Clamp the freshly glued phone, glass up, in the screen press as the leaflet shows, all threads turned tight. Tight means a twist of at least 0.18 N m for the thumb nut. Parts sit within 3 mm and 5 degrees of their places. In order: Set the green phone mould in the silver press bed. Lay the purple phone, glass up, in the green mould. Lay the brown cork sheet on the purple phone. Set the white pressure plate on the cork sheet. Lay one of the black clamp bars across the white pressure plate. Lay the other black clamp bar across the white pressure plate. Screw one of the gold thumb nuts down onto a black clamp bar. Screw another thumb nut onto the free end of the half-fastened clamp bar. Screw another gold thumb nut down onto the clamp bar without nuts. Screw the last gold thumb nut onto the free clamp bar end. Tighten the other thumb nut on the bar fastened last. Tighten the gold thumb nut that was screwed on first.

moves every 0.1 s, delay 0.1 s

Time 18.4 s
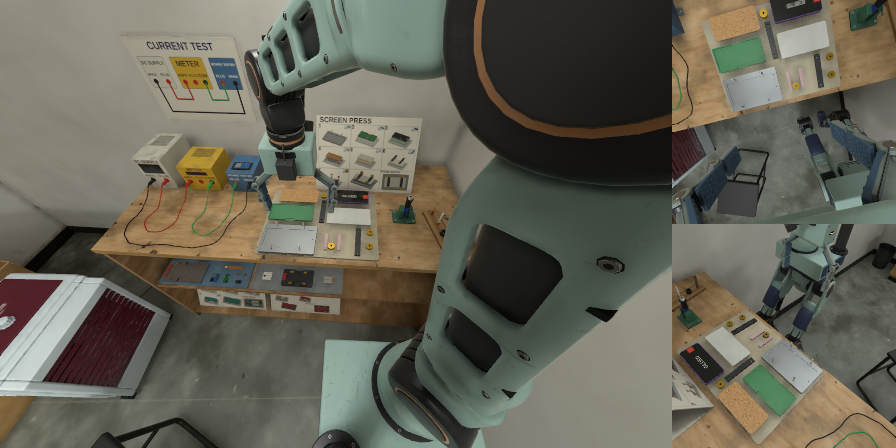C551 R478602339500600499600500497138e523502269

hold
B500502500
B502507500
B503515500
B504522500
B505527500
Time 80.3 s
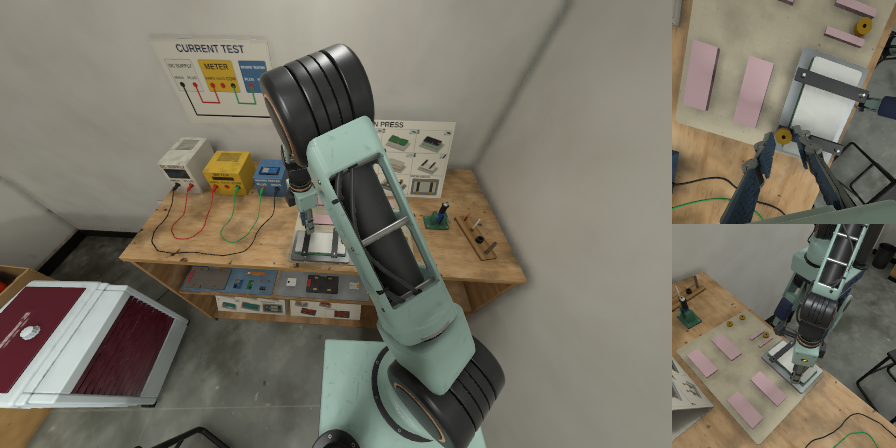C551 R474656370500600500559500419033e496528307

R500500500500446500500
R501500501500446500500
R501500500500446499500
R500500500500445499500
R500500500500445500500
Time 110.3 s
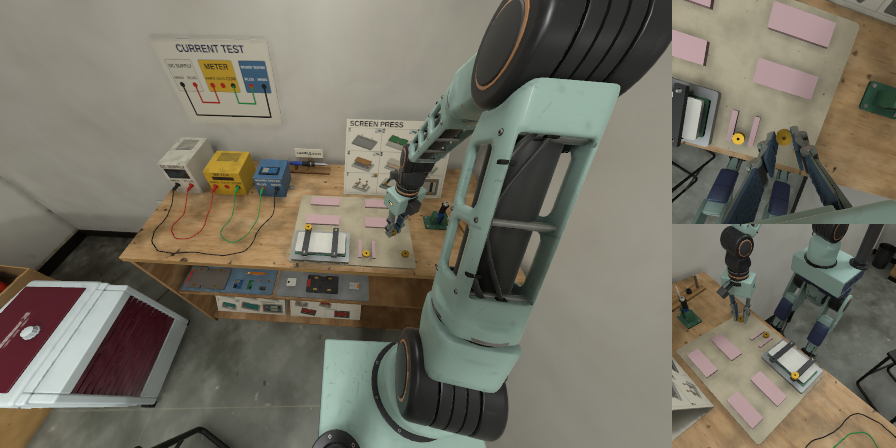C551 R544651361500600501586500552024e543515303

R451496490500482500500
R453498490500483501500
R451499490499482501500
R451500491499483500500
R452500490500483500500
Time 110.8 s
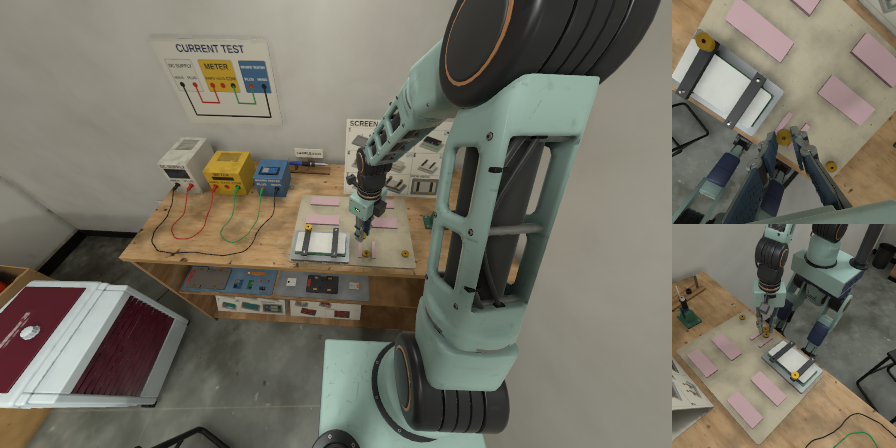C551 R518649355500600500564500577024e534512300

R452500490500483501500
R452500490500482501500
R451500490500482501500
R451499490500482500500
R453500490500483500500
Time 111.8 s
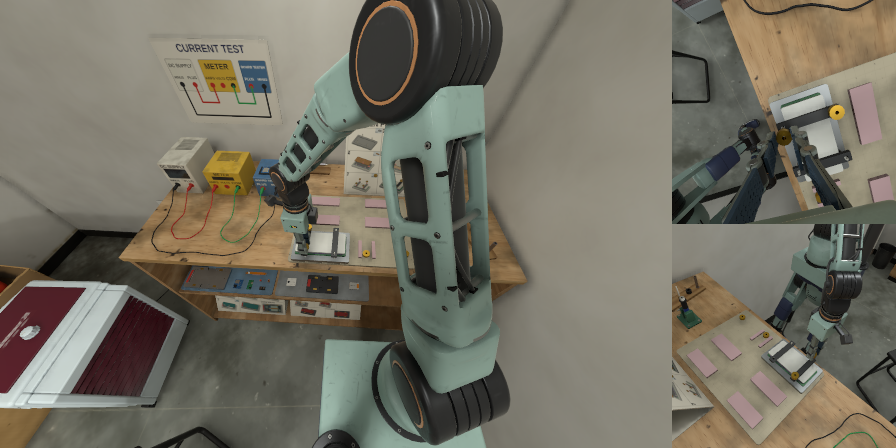C551 R473652345500600500511500599024e517517304

R499501500500499500500
hold
R500500500
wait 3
R500503501
R500506501
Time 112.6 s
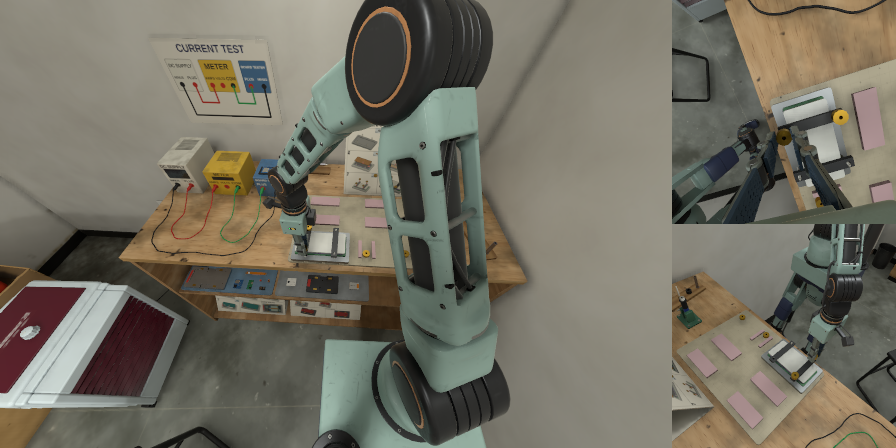C551 R473653345500600500509500600024e516518305

R500507500
R500505500
R500503500
R500502500
hold
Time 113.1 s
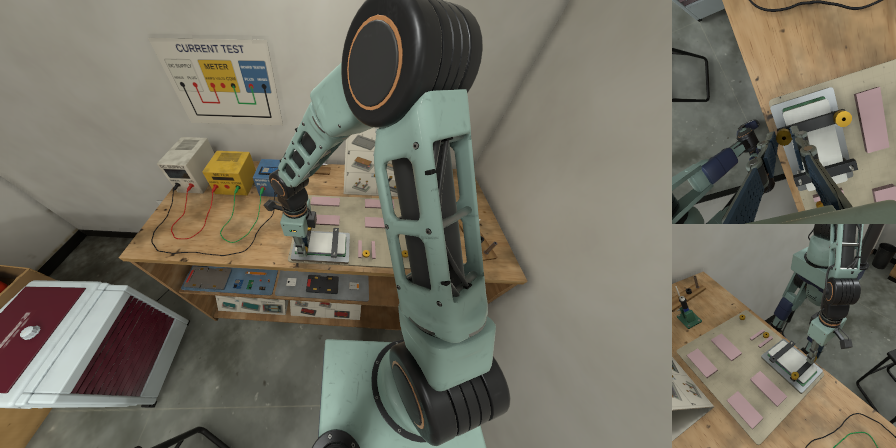C551 R473656346500600500509500600024e515519306

hold
R500502500500522500500
R500502500500544500500
R500502500500552500500
R500502500500552500500
R500502500500552500500
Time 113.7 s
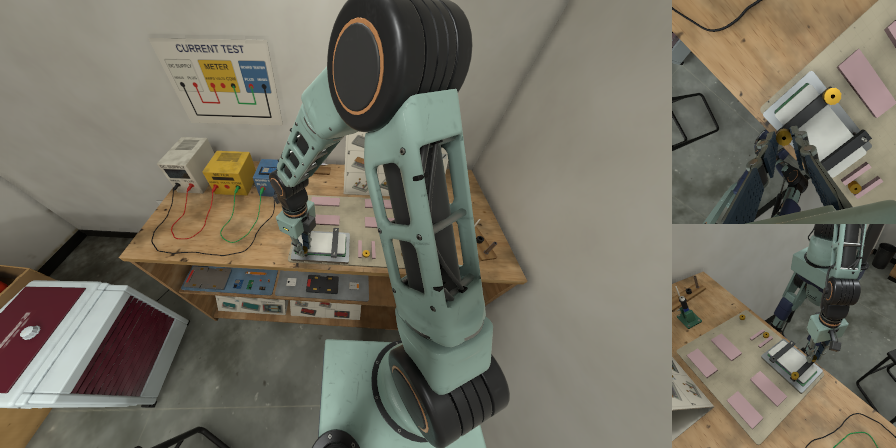C551 R473656346500600500557500582024e511518304

R499502500500553501500
R499502500500552501500
R499502499500552500500
R499502499500551500500
R499502499500552501500
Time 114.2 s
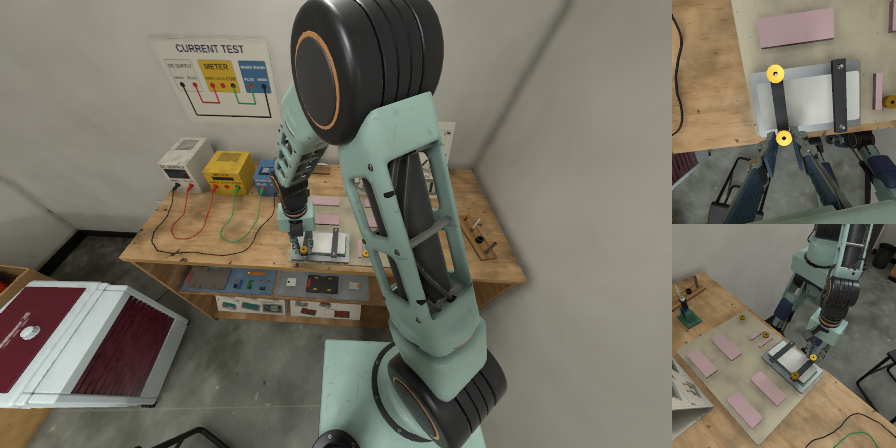C551 R473656346501600500600499499024e504518299

R499502499500553501500
R499502499500552501500
R498502499500552501500
R498502499500552500500
R498502499500553500500
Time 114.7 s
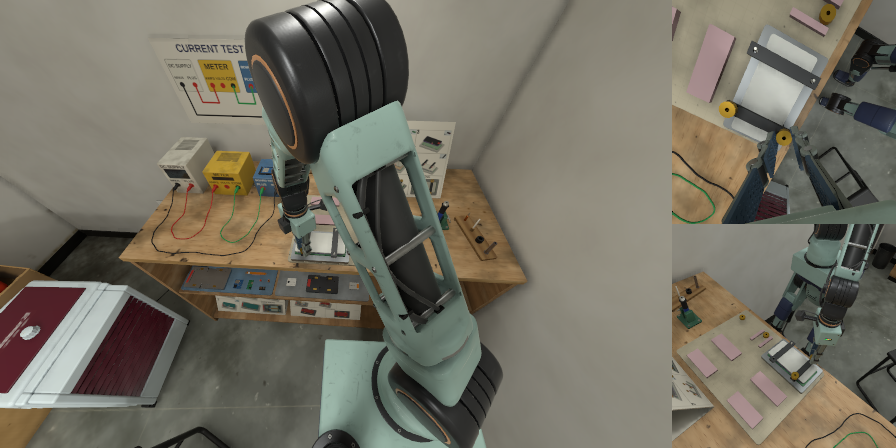C551 R473656346500600500556499417024e497519294

R498502499500553501500
R498502499500553501500e482505488
R498502499500552500500
R498502499500553500500
R498502499500552500500
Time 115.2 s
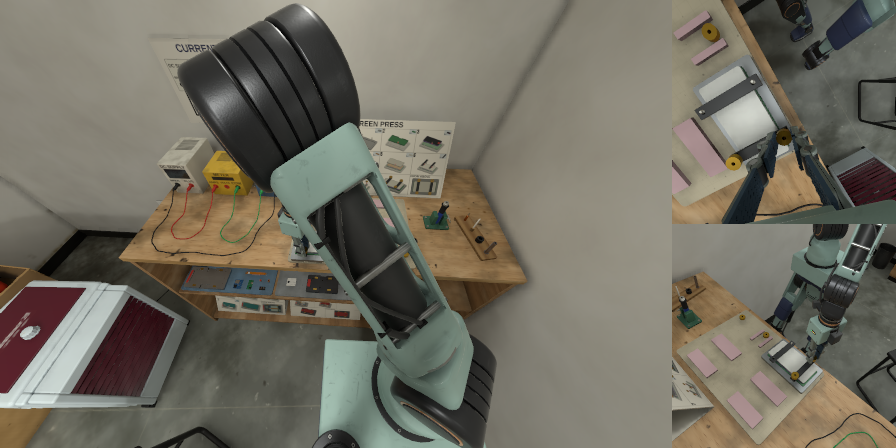C551 R473656346500600500471500404024e488521288

R497502499500553500500
R497502499500548501500
R497502499500531501500e486507492
hold
hold
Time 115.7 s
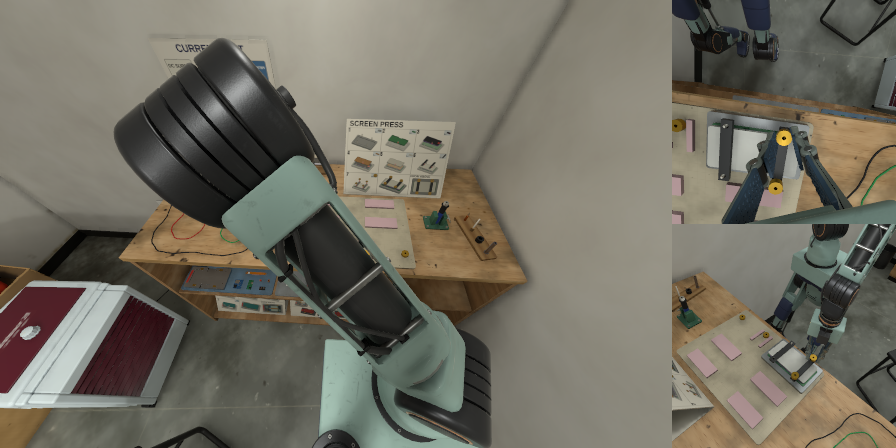C551 R473656346500600500406501467024e480524283

hold
R500500500500500500500
hold
hold
hold
R498501500500477500510
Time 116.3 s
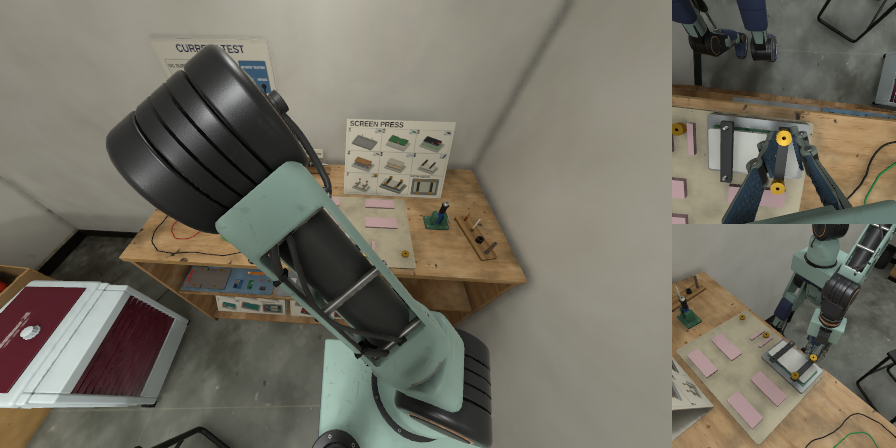C551 R473656346501600500405501468024e480524282

R498502499500454500509
R498502499500446500500
R499500500500444500500
R500499500500445500500
R500499501500444500500
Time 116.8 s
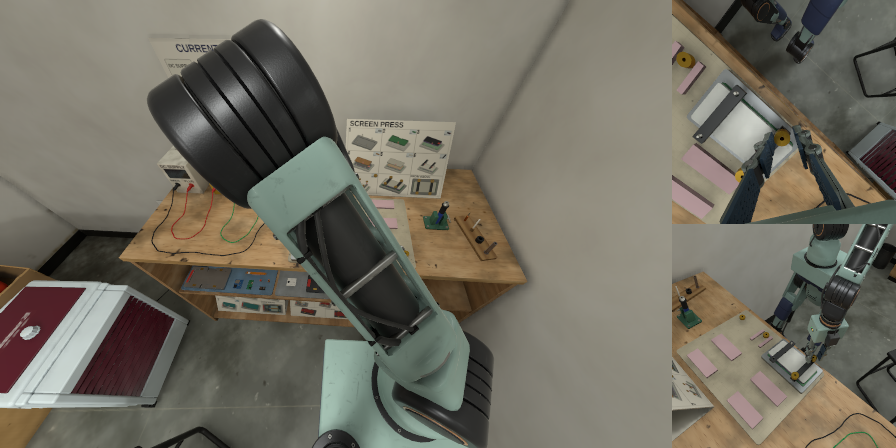C551 R473656345500600500453500412033e486522287

R501500500500445500500
R500500500500445500500
R501500500500444500500
R500500500500445500500
R500500500500444500500
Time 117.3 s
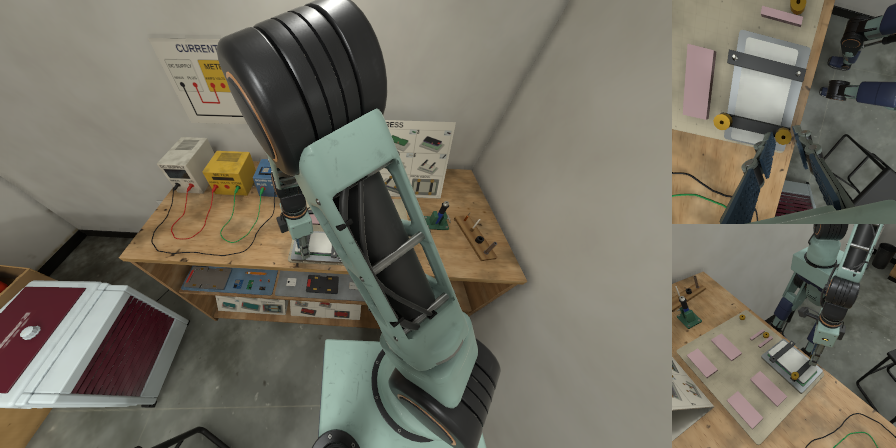C551 R473656345500600500553500415033e495519293

R500500500500445500500
R501500501500445500500
R501500501500446500500
R500500500500446499500
R500500500500445499500
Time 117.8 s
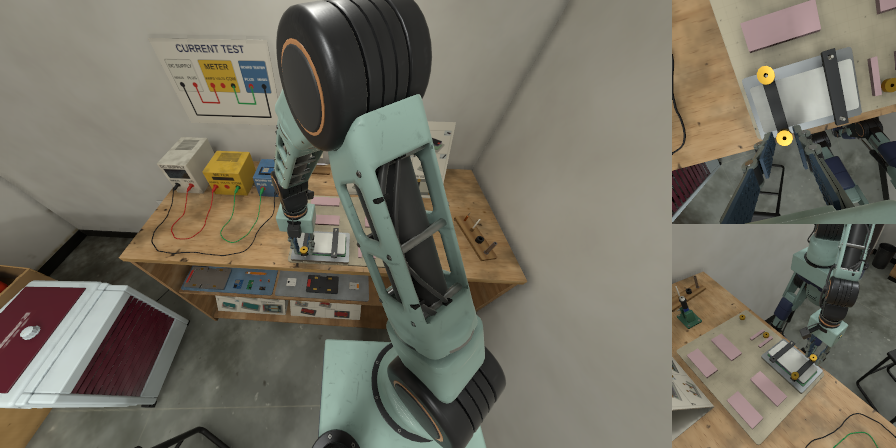C551 R473656345500600500600500494033e503518298

R500500500500445500500
R501501500500445500500
R501501500500446500500
R500500500500444499500
R500500500500445499500
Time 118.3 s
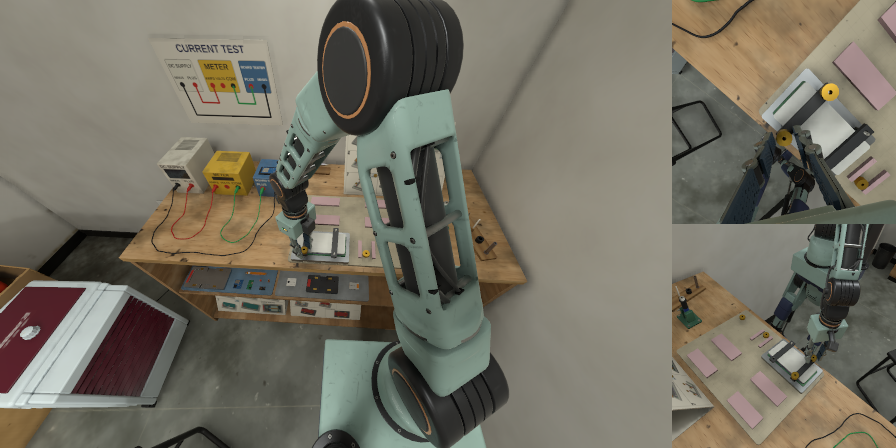C551 R473656345500600500547500588033e511518304

R500500500500444500500
R501500500499445500500
R501500500500453499486
R499501500500492500500
R499501500500533501500
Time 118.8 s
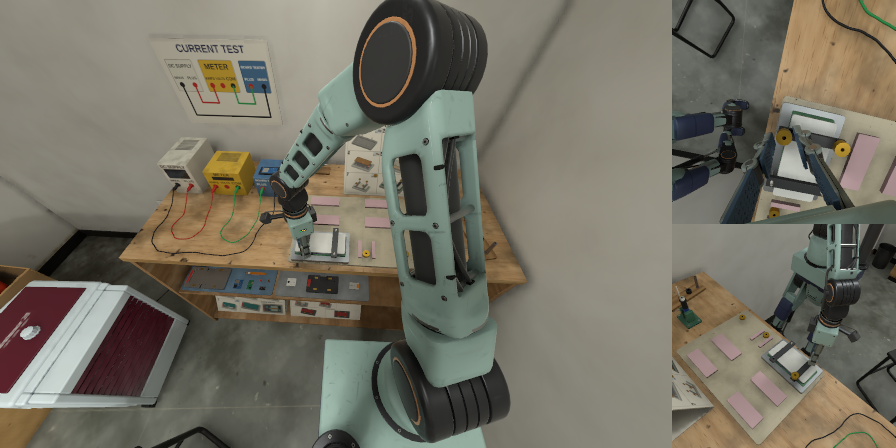C551 R473656345500600500450500587033e518520309

R500500500500552501500
R500499500500556500500
R500499500500555500493
R499499500500555500504
R499499500500555500500
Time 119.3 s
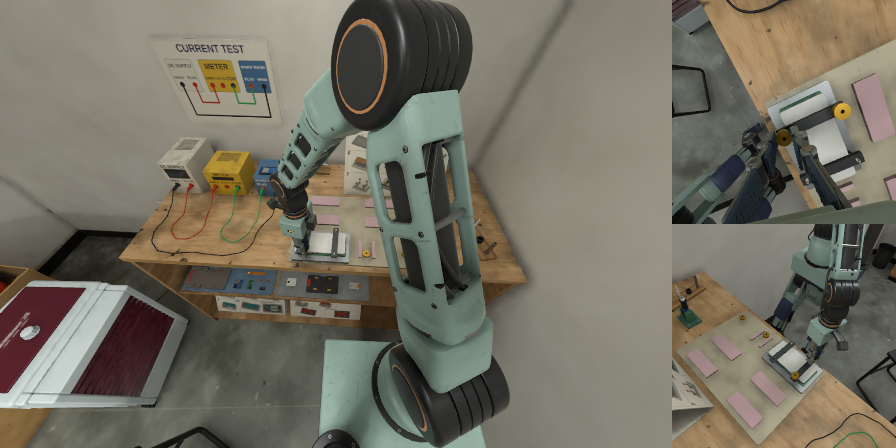C551 R473657345500600500533500594024e512519304

R499499500500555501500
R499499500500555501500
R499499500500555500500
R499499499500555500500
R499499499501555501500
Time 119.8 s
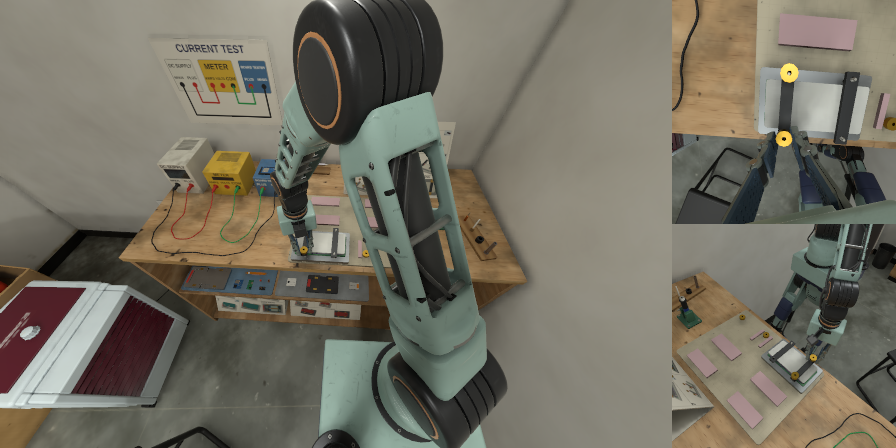C551 R473657345500600499598500519024e504518299

R499499499500554501500
R499499499500555501500
R498499499500555500500
R498499499500556500500
R498499499500556501500
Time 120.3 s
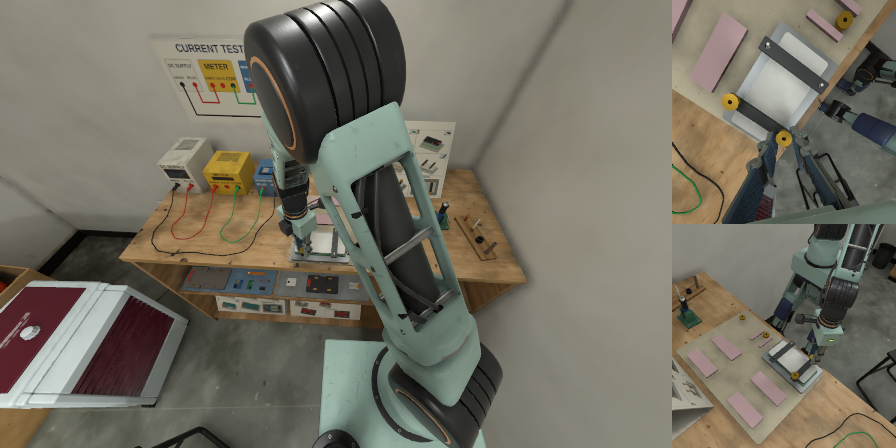C551 R473657345501600500566499425024e496519294

R498499499500555501500e483504488
R498499499500555501500
R498499499500554500500
R498499499500556500500
R498499499500556501500
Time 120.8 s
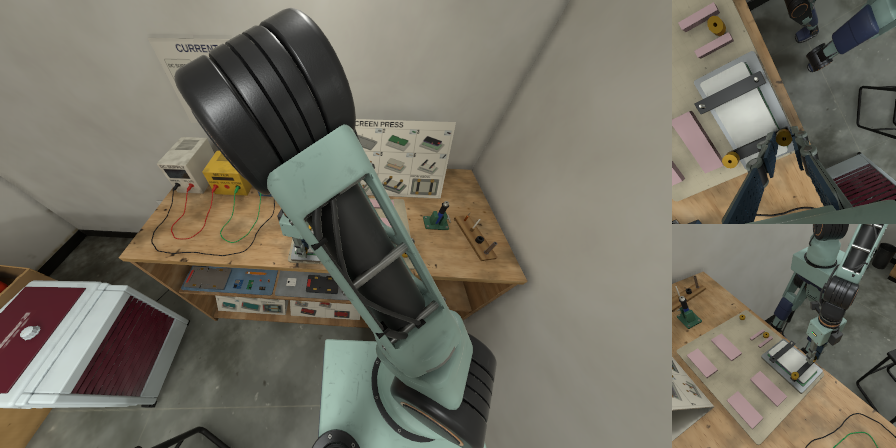C551 R473657346500600500478500402024e488521288

R498499499500555501500
R497499499500551501500
R497499499500531500500
R497499499499512500500
hold
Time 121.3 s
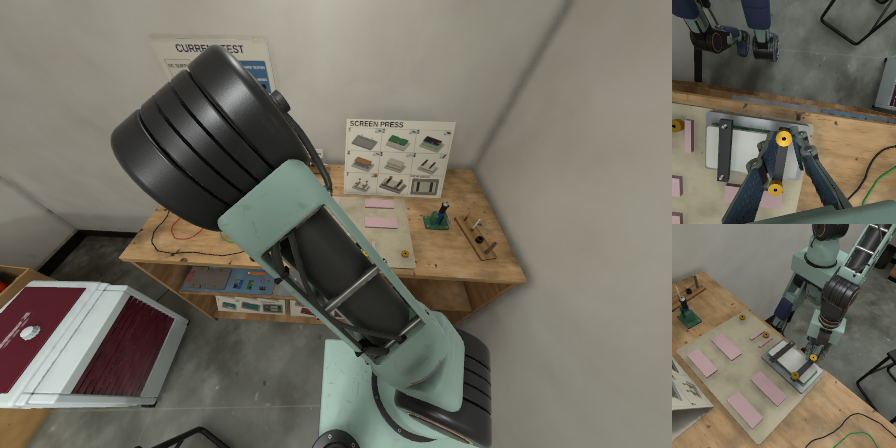C551 R473657346501600500406501467024e480525283

hold
R500500500500500500500
hold
hold
hold
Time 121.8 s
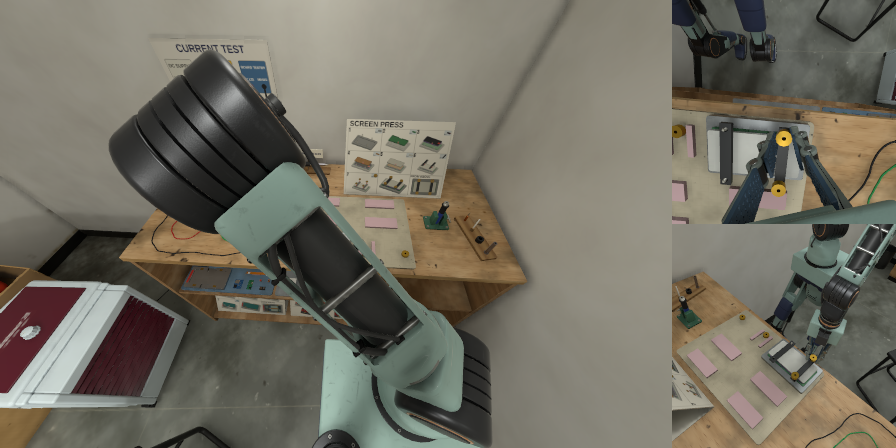C551 R473657346501600500405501470024e479525283

R500500500500500500500
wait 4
R499500499500475501510
R498499499500452501509
R499499500500445500500
R500500500501445500500
R500500500500444500500
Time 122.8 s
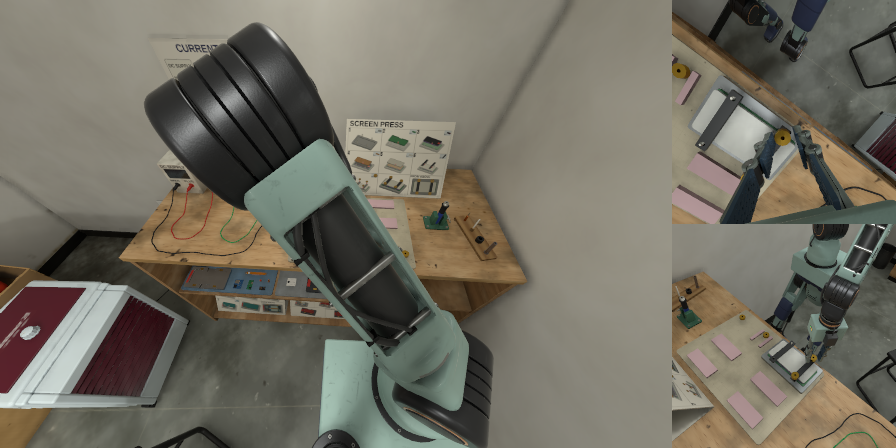C551 R473657346500600500444500417033e485522286

R500499500500445500500
R500500500500445500500
R501500500501445500500
R501500500501445500500
R500500500500444499500
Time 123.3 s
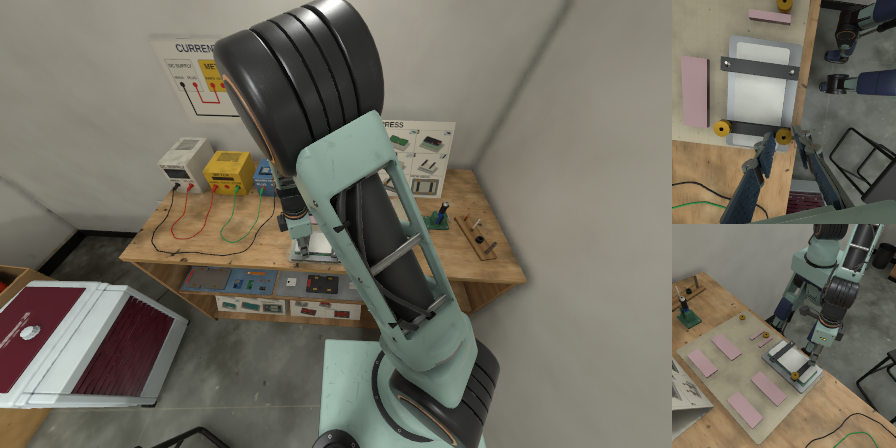C551 R473657345500600500544500410033e494519292

R500500501500446499500
R500500500500445500500
R501500500500445500500
R501500500500445499500
R500500500500446499500
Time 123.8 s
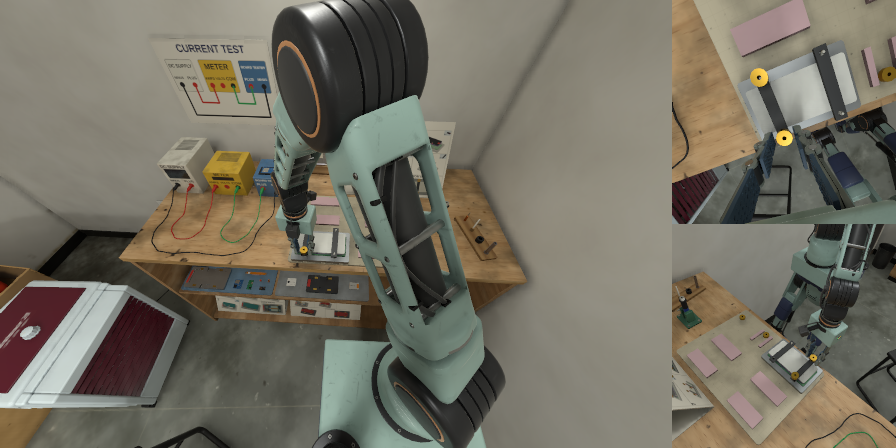C551 R473657346500600500600500494033e502518297

R500500500500445500500
R501500500499445500500
R501500500500445499500
R500500500500446499500
R500500500500445500500
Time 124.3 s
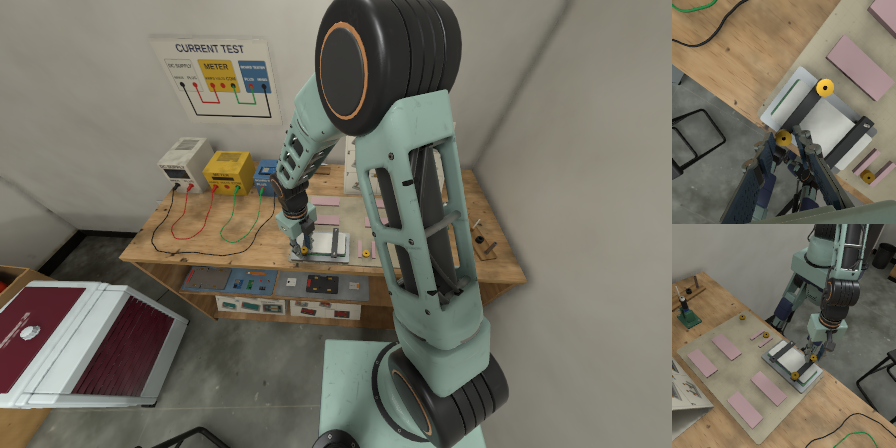C551 R473656345500600500556499583033e509518302

R500501501500444500500
R500501500500445499500
R500500500500446499500
R500500500499452500486
R501500500500491500500
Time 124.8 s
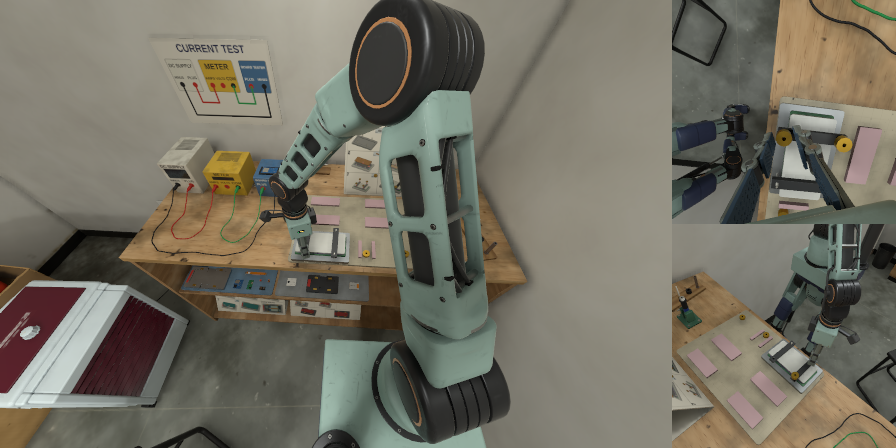C551 R473656345500600500458500591033e517520308

R500500500500532500500
R498499499500551501500
R499499500500556501500
R499499500500557501493
R499499500500556500504
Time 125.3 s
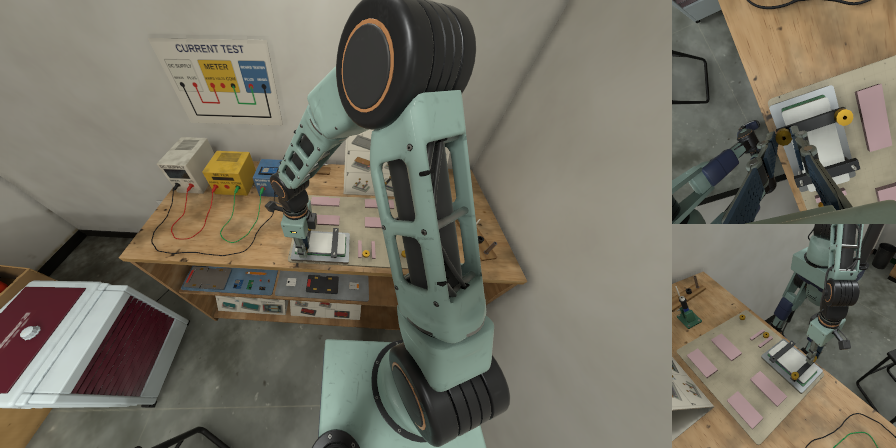C551 R473657345500600500523500597024e514519306

R499499500500555500500
R499499500500555500500
R499499500501556501500
R499499501501555501500
R499499501500555500500
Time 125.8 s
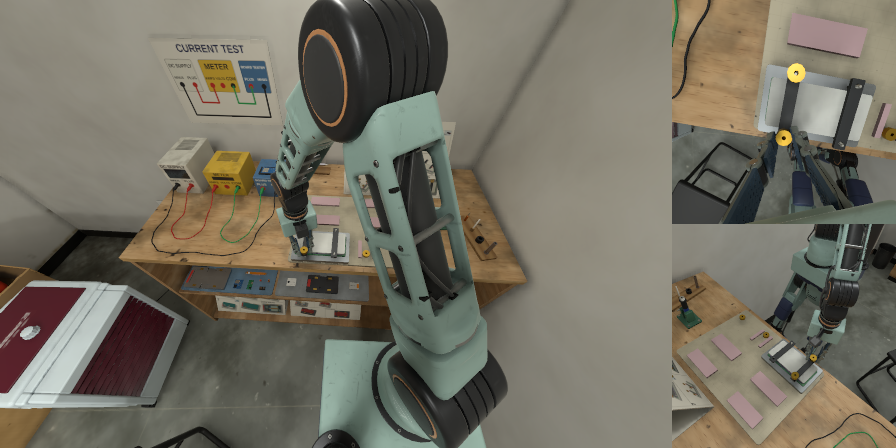C551 R473657345500600500596500529024e506518301

R499499501500555500500
R499499500500555501500
R499499500500554501500
R499499500500555500500
R499499500500555500500
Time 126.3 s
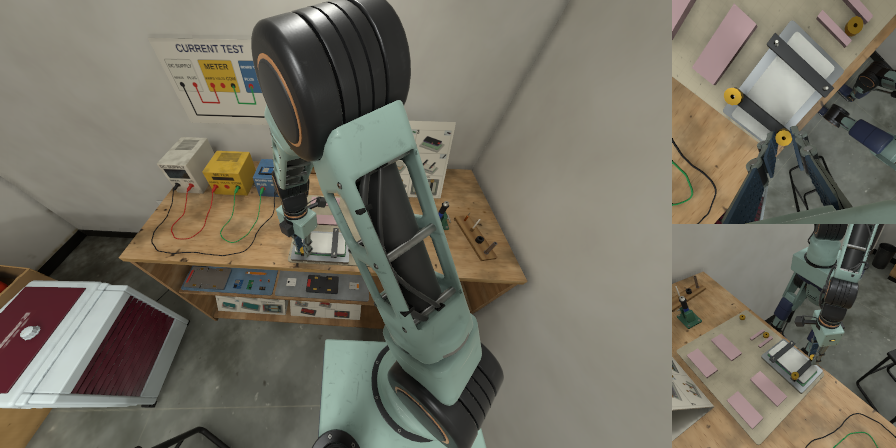C551 R473657345500600499573500431024e498519295

R499499500500555500500
R499499500500556500500
R499499499500555500500e481504487
R499499499500555500500
R499499499500555500500
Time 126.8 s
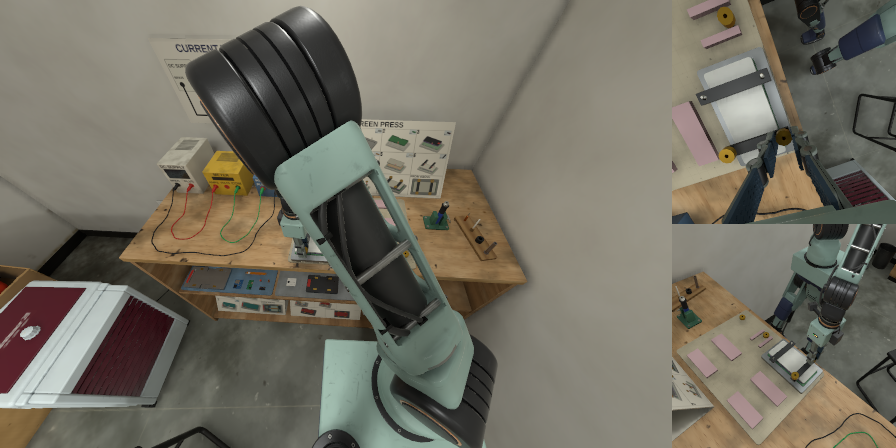C551 R473657346500600500477500403024e490521290

R499499498500555500500
R499499498500556500500
R499499498500552500500
R498499498499532500500
hold
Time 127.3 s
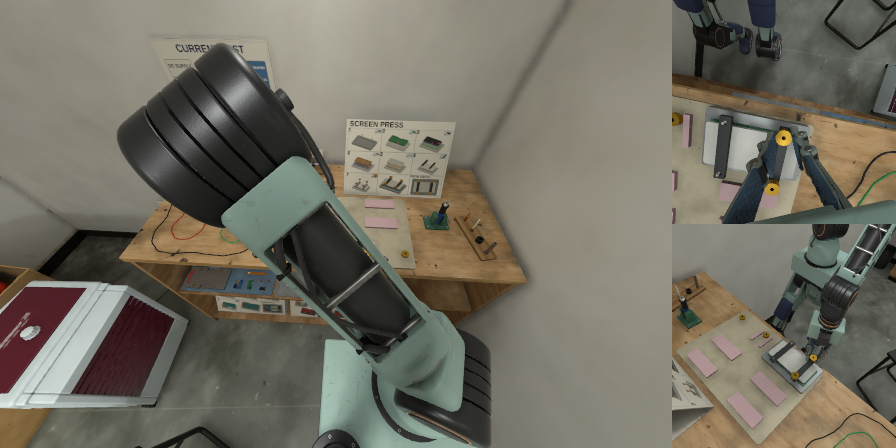C551 R473657346500600500406501465024e481524284

hold
R498499498500500501500
hold
hold
R500500500500500500500
hold
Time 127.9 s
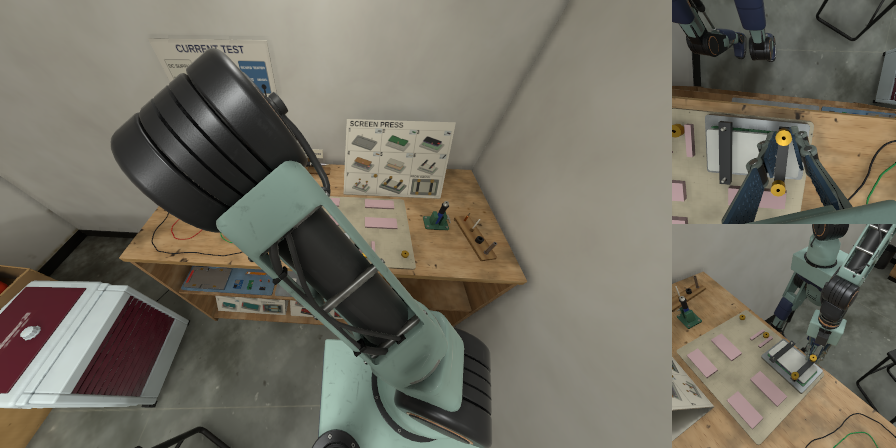C551 R473657346500600501405500469024e479525283

hold
hold
R500500500500500500500
hold
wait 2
R500500500500495500510
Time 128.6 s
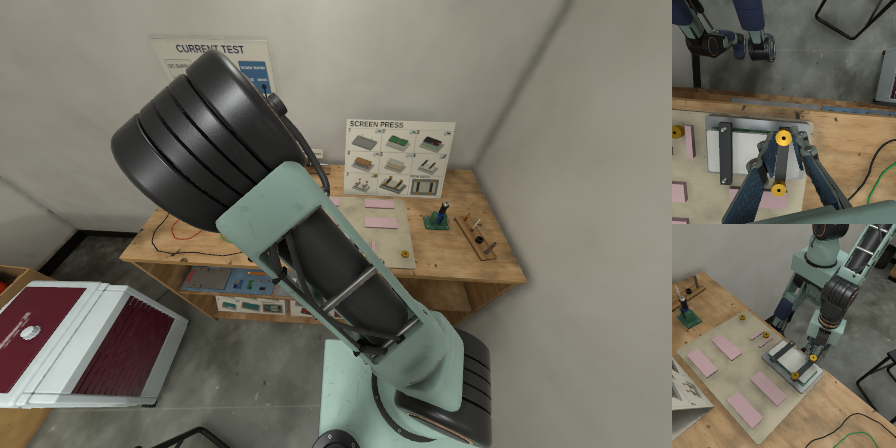C551 R473657346500600501404500471024e479525283

R499500499500474500509
R498499498500454500500
R500500498500446499500
R501500499500444499500
R501500500500445500500
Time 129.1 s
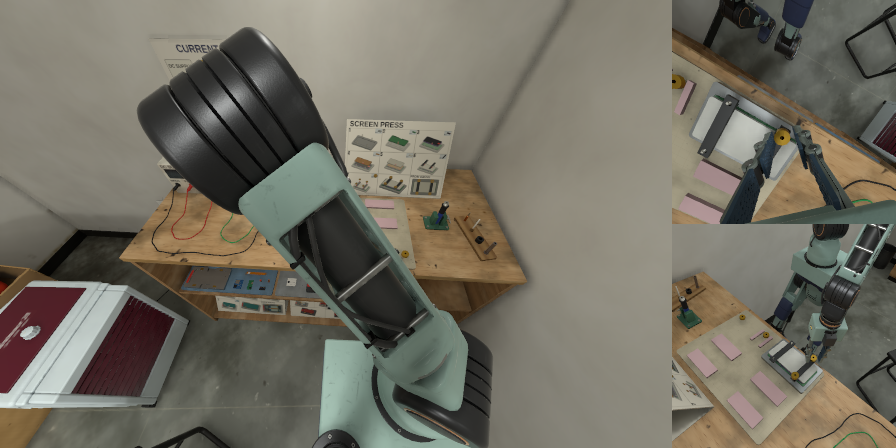C551 R473657345500600500436501423033e484522286

R501499500500445500500
R501500500500444500500
R500500500500445500500
R500500500500444499500
R500500500500445499500
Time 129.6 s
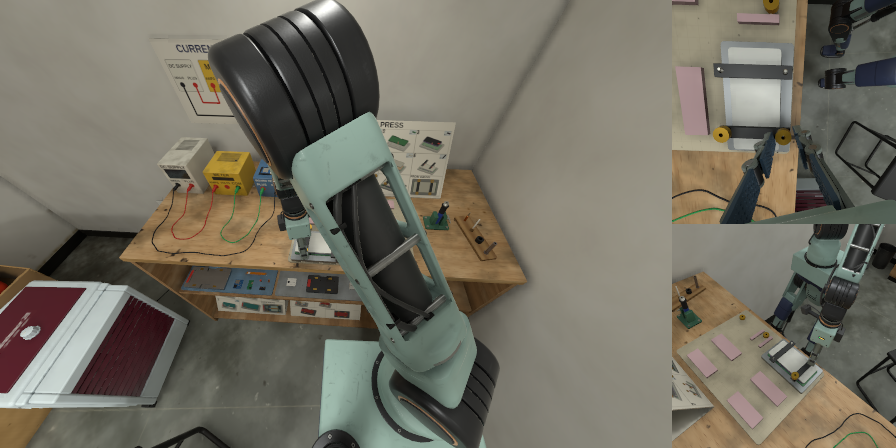C551 R473657345500600500534500406033e494519292

R500500501500445500500
R501500501500445500500
R501500500500445500500
R500500499500445499500
R500500500500446499500
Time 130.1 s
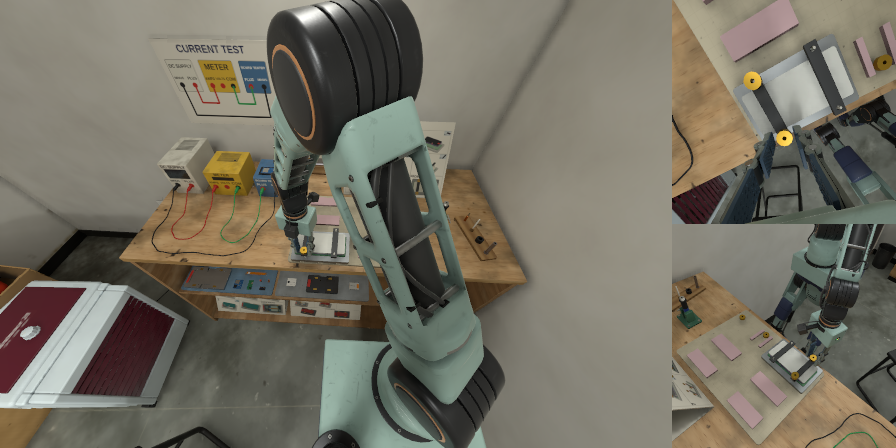C551 R473657346500600500599500483033e502518298

R500500500500445500500
R501500500499444500500
R501500500500445499500
R500500500500445499500
R500501500500446499500
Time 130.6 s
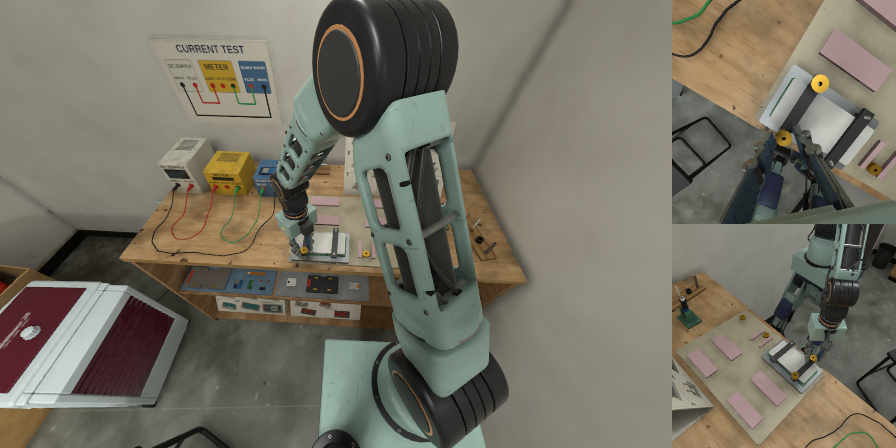C551 R473657345500600500564500577033e510518303

R500501501500445500500
R500500500499444500500
R501500500499445499500
R500500500500453499486
R500500500500492500500
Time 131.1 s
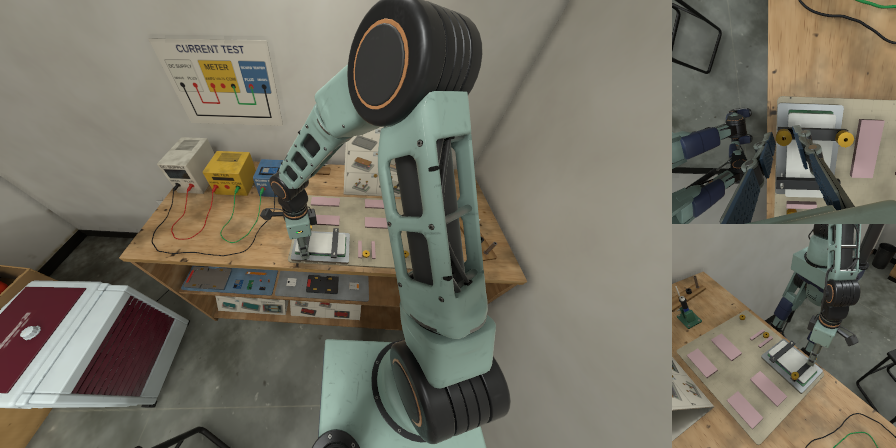C551 R473657345500600500475500597033e518520309

R500500500500533501500
R500500500500552501500
R499500500500557501500
R499500500500556500493
R499500500500555500504
